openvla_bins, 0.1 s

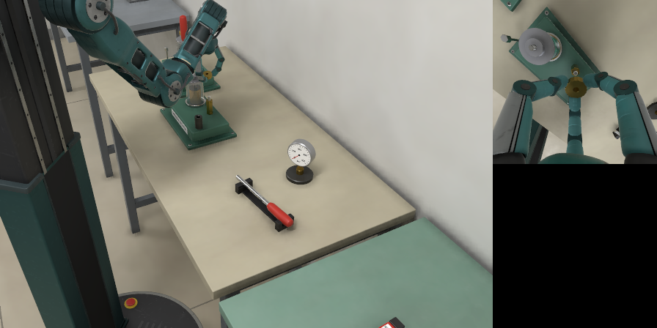R -124 -282 1532, 8 67 74, 72 48 -51, 26, tips 0 -20 152, 20 11 152, -19 11 152. Base. Camera 896, 0 -80 -60

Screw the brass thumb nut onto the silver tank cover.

119 120 138 118 119 125 20 128 128 128 128 128 128 128 128 128 128 128 128
